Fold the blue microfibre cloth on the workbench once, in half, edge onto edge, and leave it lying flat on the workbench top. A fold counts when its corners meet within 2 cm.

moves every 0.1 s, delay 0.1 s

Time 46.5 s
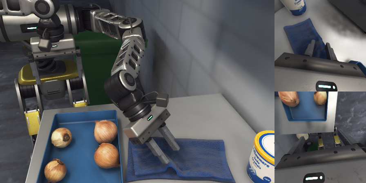C534 R440589397500600500407500464110e368532394 L521612345560573466435519426036e495564436

L482501502511519507500
L482501502510520509500
L481501501508521511500
L482501501506521512500
L484501501505520512500
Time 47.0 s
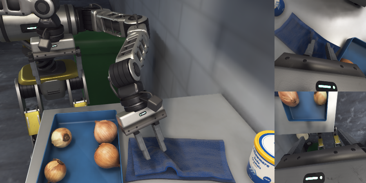C534 R440589397500600500407500464110e368532394 L510612347534587463410519462036e498562439

L485502500504519511500
L487502500502516510500
L489501500501513509500
L494500500500508505500
hold
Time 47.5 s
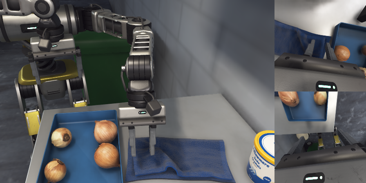C534 R440589397500600500407500464110e368532394 L503613347503593462400501494036e500565440

L500500500
hold
L500502500500499500492
L498508498500498500500
L497514496501496500500
L496518494501494500500
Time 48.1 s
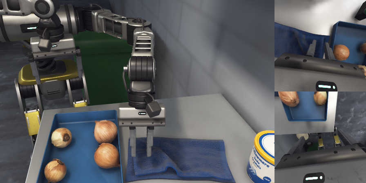C534 R440589397500600500407500464110e368532394 L502614346502592462400500495028e500566439

L496520494500494500500
L497518496
L499515498
L500511499
L501506500500500500491
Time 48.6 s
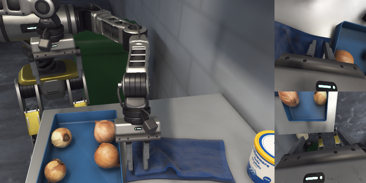C534 R440589397500600500407500464110e368532394 L500624344504593463401500488028e496570437

L502502501
L504501501500499500482
L505501501
L505500500500500500472
L504500500
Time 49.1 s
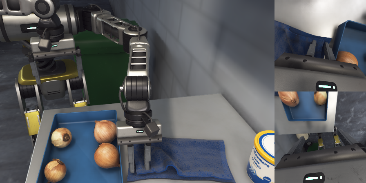C534 R440589397500600500407500464110e368532394 L501626344505593463401500487026e496571437

hold
hold
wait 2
L500496500500501500500
L499493499
L496491499500503500500
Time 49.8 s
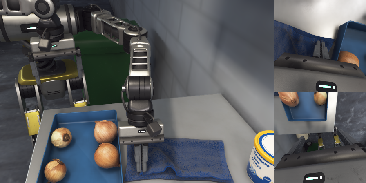C534 R440589397500600500407500464110e368532394 L502625344504593463401500488003e497571437

L493491499500505500500
L492493499500507500500
L491496498500508500500
L491500498500507500500
L493503498500505500500
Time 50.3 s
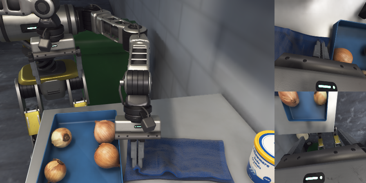C534 R440589397500600500407500464110e368532394 L499621344501593463400500498003e496570436

L497503499500503500500
L499501499
hold
hold
hold
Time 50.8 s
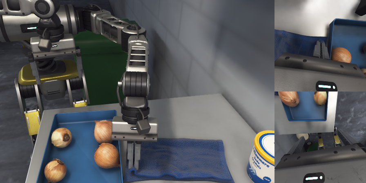C534 R440589397500600500407500464110e368532394 L497622343499593463400500503003e495570436

L500502499
L499504498500499500500
L498505498500498500500
L499505498500498500519
hold
L500500500
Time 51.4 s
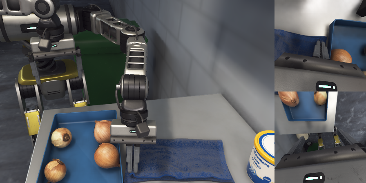C534 R440589397500600500407500464110e368532394 L497624342500593463400500501003e494571435

hold
hold
L501500500
hold
hold
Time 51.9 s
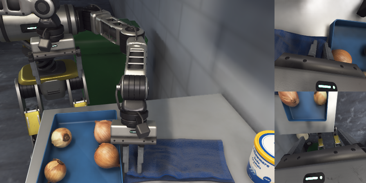C534 R440589397500600500407500464110e368532394 L497624342500593463400500500022e494571435

hold
L500495500
L501488500500500500528
L507475502500499500500
L514464506500497500500
L521459509499494500500
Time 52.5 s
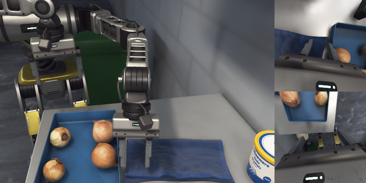C534 R440589397500600500407500464110e368532394 L499616343500593463400500499050e494568435

L526460510499493500500
L532464511500491500500
L534467512500490500500
L533474511499490500500
L528482508499491499500
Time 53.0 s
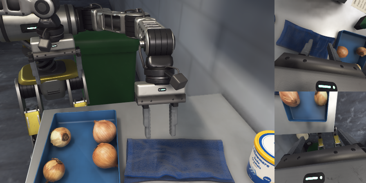C534 R440589397500600500407500464110e368532394 L515596349506592462401500483050e498558439

L516491505
L505497501
L501500500500500500500
hold
L500501500500499500482
L498506498499495499500
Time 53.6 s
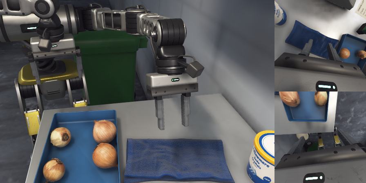C534 R440589397500600500407500464110e368532394 L521593351509592462403500477050e499556440

L495511496499490498500
L493515495499485498500
L492518494498483497500e498501498
L491520494497481497500
L491520494496480497500
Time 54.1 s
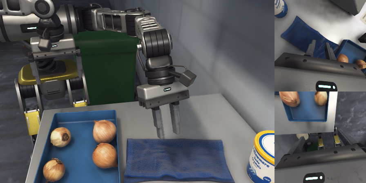C534 R440589397500600500407500464110e368532394 L518599349520591463409503458032e499557440

L490521494495480496500
L490522494495480496500
L491520494494481497500
L492518494494483497500
L494515496495486497500
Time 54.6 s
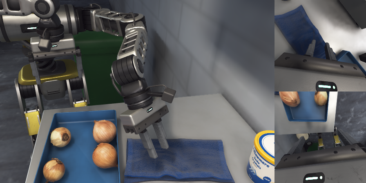C534 R440589397500600500407500464110e368532394 L513610345539585466431503427032e495561436

L496511497495490498500
L498506498497494499500
hold
hold
hold
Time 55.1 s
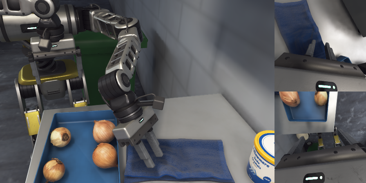C534 R440589397500600500407500464110e368532394 L511615344547582468444499417032e491563433

L498505498500500500496
L496510496
L495512494
L497512494
L499514496
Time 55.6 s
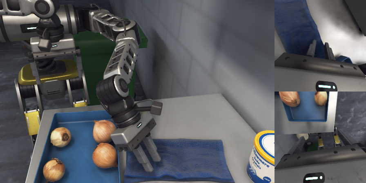C534 R440589397500600500407500464110e368532394 L510619342548582468444500417028e489565431

L502514498
L501510499
L500506500500501500491
L501502502
L502501504500500500490
